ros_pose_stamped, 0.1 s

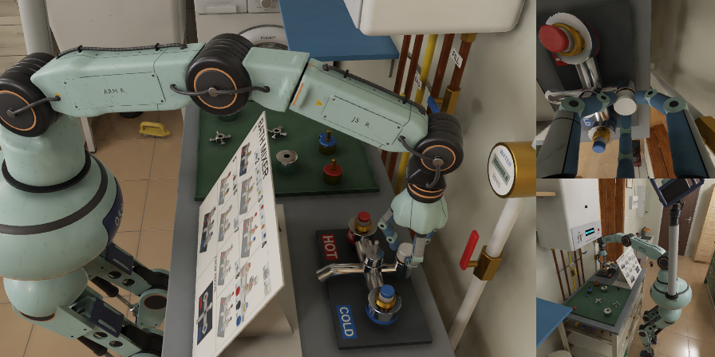R 646 -207 100, 0 0 -100, 81 -58 0, 29, tips 0 -23 145, 20 10 146, -19 11 146. Base. Camera 349 -807 827, 4 75 -66, 100 -6 0
pose: {position: {x: 0.6457, y: -0.2071, z: 0.1002}, orientation: {x: -0.890, y: -0.457, z: 0.001, w: 0.002}}
gripper: {position: 0.0288}
thumb: {thumb_x: 0.0000, thumb_y: -0.0228, thumb_z: 0.1454}
index: {index_x: 0.0200, index_y: 0.0104, index_z: 0.1459}
middle: {middle_x: -0.0188, middle_y: 0.0109, middle_z: 0.1460}
base: {forward: 0.0000, left: 0.0000, turn_left: 0.000}

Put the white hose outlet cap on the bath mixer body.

pose: {position: {x: 0.6448, y: -0.2077, z: 0.0993}, orientation: {x: -0.976, y: -0.219, z: 0.005, w: 0.002}}
gripper: {position: 0.0134}
thumb: {thumb_x: 0.0000, thumb_y: -0.0145, thumb_z: 0.1420}
index: {index_x: 0.0091, index_y: 0.0057, index_z: 0.1413}
middle: {middle_x: -0.0099, middle_y: 0.0029, middle_z: 0.1414}
base: {forward: 0.0000, left: 0.0001, turn_left: 0.000}
